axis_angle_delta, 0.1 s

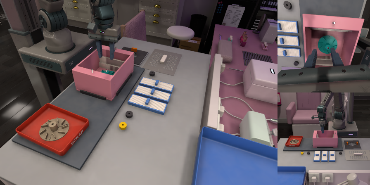R 467 -187 1027, -1 0 -100, -99 -16 1, 38. Base. Camera 803 -760 1399, -24 72 -65, 94 35 5

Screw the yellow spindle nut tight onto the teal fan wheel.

position: 3.5 -4.2 0.0; rotation: -0.01 -0.04 1.00 3.0
base: 0.0 0.0 0.0
